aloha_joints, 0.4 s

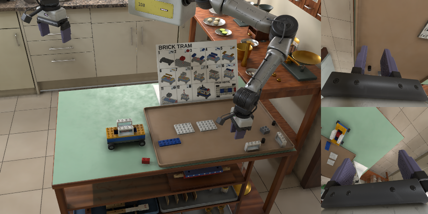R joints 99 28 -88 82 97 -98 54, 593 -139 437, 0 0 -100, 0 -100 0, 94. L joints 38 81 -72 94 80 -58 -34, 371 561 92, 0 -1 -100, -75 -66 1, 31. Torso joints 468. Base. Camera 1385 711 958, -71 -36 -61, -47 88 4
[0.669, 1.419, -1.257, 1.640, 1.392, -1.007, -0.598, 0.33, 1.734, 0.491, -1.535, 1.429, 1.698, -1.702, 0.950, 1.00, 0.468, 0.000, 0.000, 0.000]

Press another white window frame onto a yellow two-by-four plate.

[0.604, 1.459, -1.267, 1.488, 1.515, -0.910, -0.805, 0.33, 1.735, 0.491, -1.535, 1.428, 1.698, -1.703, 0.949, 1.00, 0.468, 0.000, 0.000, 0.000]
